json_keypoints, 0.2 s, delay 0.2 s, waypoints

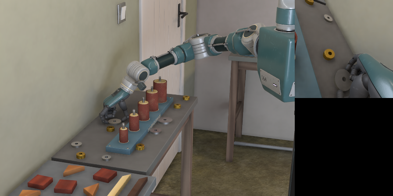R 565 -359 1, 0 0 -100, 100 9 0, 33, tips 15 13 111, 16 80 111, 6 44 74, -10 40 66, -22 39 60. Base. Camera 895 1414 752, -24 -91 -34, -97 25 0
{"arm": {"points": [564.8, -358.8, 121.0, 538.0, -361.1, 1.1, 591.2, -356.1, 1.0], "thumb": [15.1, 13.4, 110.7], "index": [15.7, 79.8, 111.2], "middle": [6.1, 43.8, 74.1], "ring": [-10.1, 40.2, 65.7], "little": [-21.7, 39.2, 59.7]}, "base": [0.0, 0.0, 0.000]}

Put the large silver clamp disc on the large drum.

{"arm": {"points": [565.3, -359.2, 114.5, 540.9, -361.2, -5.4, 589.4, -356.7, -5.5], "thumb": [15.1, 17.2, 110.6], "index": [15.9, 75.1, 109.2], "middle": [6.1, 43.8, 72.1], "ring": [-10.0, 40.2, 63.7], "little": [-20.7, 39.1, 57.8]}, "base": [0.2, 0.0, 0.001]}
